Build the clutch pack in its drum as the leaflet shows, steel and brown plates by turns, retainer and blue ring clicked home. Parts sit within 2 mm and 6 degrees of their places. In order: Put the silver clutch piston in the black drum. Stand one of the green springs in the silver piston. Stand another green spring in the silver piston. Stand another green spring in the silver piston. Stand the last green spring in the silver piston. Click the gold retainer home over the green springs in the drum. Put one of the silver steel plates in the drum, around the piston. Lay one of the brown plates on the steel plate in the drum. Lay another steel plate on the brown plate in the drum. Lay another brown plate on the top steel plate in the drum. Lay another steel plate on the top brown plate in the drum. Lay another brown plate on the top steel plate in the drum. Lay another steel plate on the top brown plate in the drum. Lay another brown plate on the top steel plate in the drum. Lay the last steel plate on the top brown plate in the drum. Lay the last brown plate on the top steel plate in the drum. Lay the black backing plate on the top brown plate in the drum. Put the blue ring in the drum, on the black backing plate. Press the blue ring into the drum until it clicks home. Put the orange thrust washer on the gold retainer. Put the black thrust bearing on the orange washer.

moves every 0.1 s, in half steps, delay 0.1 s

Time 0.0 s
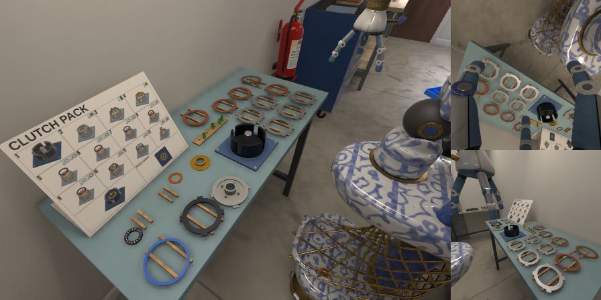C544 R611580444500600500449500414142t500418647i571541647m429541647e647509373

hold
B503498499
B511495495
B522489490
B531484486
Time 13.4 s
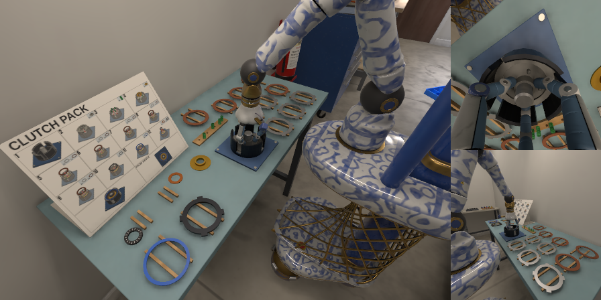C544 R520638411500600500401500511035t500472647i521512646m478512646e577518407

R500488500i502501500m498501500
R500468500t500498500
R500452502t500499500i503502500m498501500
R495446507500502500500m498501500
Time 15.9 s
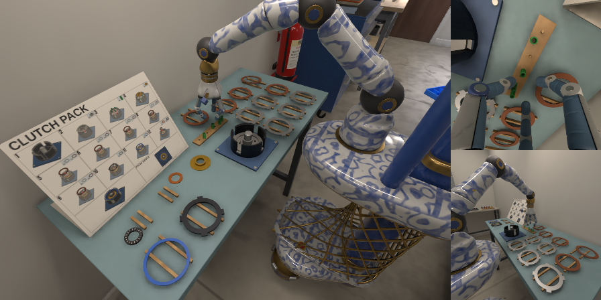C544 R486633441500600500424500565050t500475647i523513647m459523648e555536416

hold
hold
hold
hold
hold
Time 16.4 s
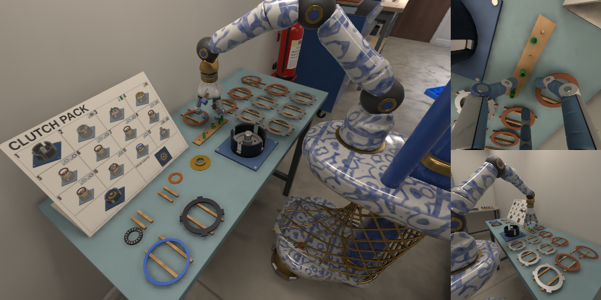C544 R486633441500600500424500565054t500475647i521513647m451528647e555536416

R506504495
R509508493
R508514495
R504520500
R500530500
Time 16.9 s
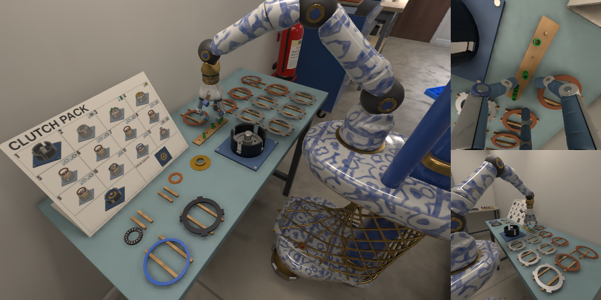C544 R488635440500600500424500565054t500475647i521513647m451528647e555536416

R500534500
R502530500
R500520500
hold
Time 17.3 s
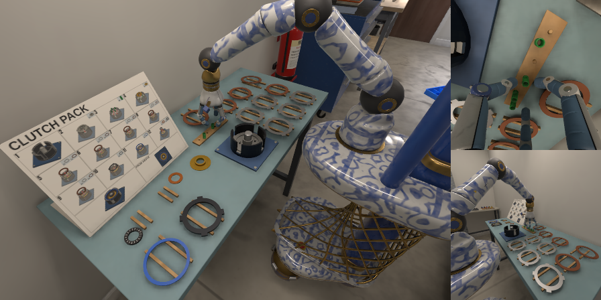C544 R488642440500600500424500565054t500475647i521513647m451528647e553538416

R500502500
hold
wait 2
Rt500511500i490494500
hold
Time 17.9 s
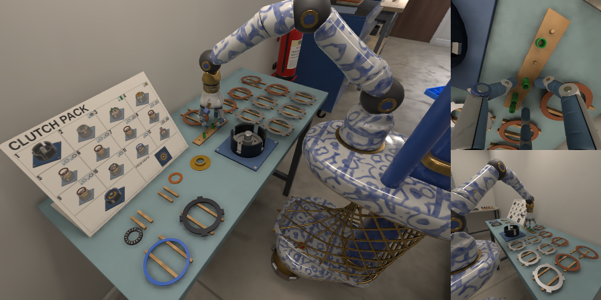C544 R488642440500600500424500565054t500476647i521512647m451528647e553538416

hold
hold
hold
Rt500502499i497498499
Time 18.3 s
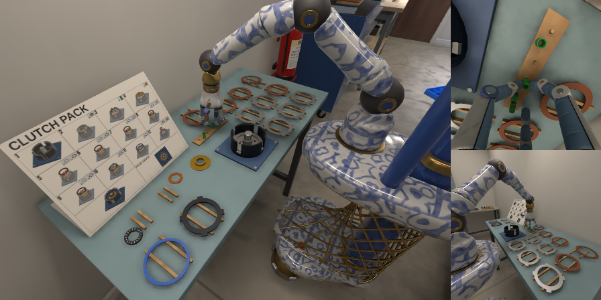C544 R488642440500600500424500565041t500485647i513508647m451528647e553538416

Rt500503498i496497498
Rt500504498
Rt500504498i496496497
Ri496495497
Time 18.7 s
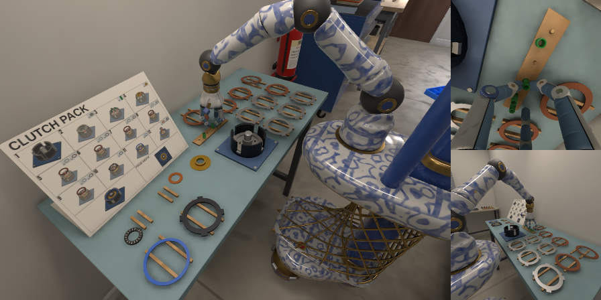C544 R488642440500600500424500565040t500487646i512508647m451528647e553538416

hold
hold
R500474500
R500446500
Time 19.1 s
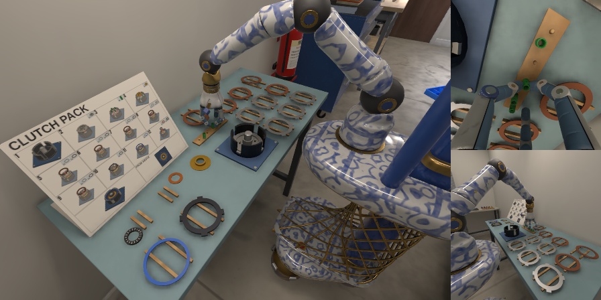C544 R488642440500600500424500565039t500487646i511508646m451528647e554537416

R504424498500506500500
R508416495500514500500
R513412491500524500500
R521414486500532500500
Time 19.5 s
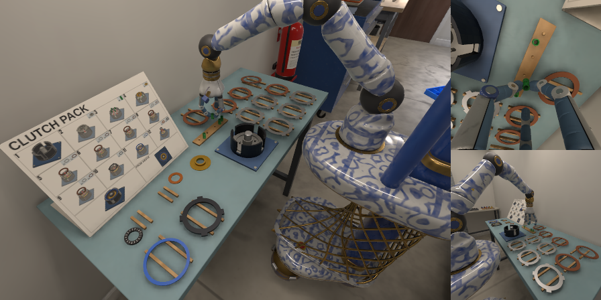C544 R489626440499600500428499570039t500487646i511508646m451528647e560530414

R530420479500536498500
R540424474500538498500
R549434468500538498500
R557444461500538498500
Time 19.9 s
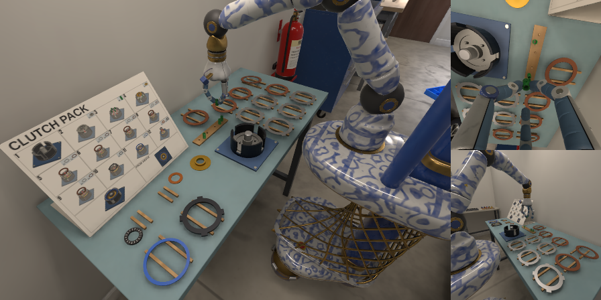C544 R496609435499600500449499586039t500487646i511508646m451528647e571521409

R564460454498538498500
R568474452498538500500
R572492451500538498500
R574510451500538498500
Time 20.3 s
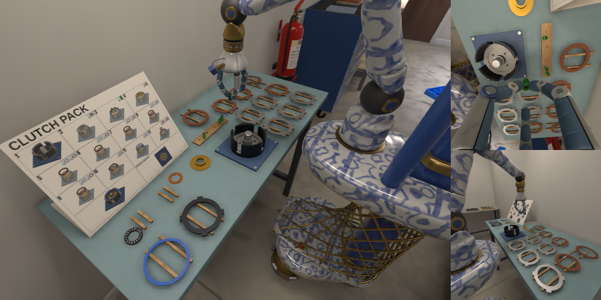C544 R510602425499600500475500597039t500487646i511508646m451528647e586513405

R568530454500536498500
R561546459500536498500
R549562464498538498500
R540572472498538498500
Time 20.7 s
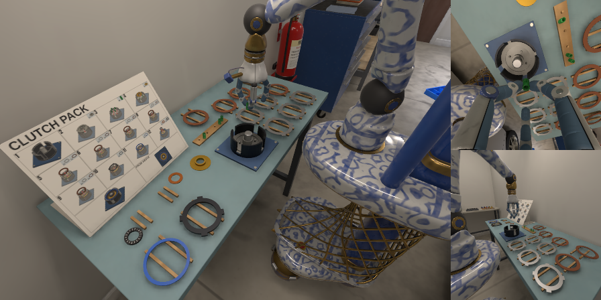C544 R524609416500600500503500600039t500487646i511508646m451528647e595511403

R526574482500536500500
R517572488500534500500
R509560493500528500500
R504544498500520500500
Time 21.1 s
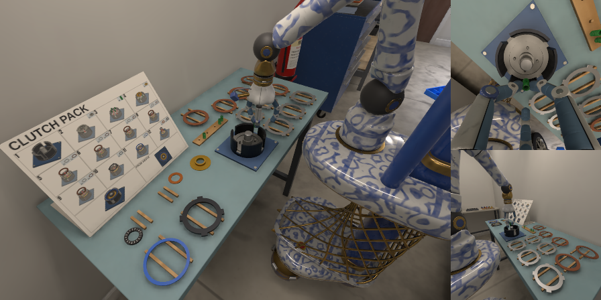C544 R529625412500600500529500596039t500487646i511508646m451528647e590512402

R502524500500510500500
hold
hold
hold
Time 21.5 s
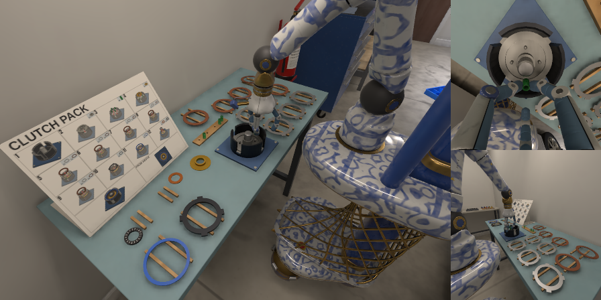C544 R529629412500600500535500594039t500487646i511508646m451528647e588513401

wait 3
R500500500
R498502500
R498506500
R498508500
R500510500
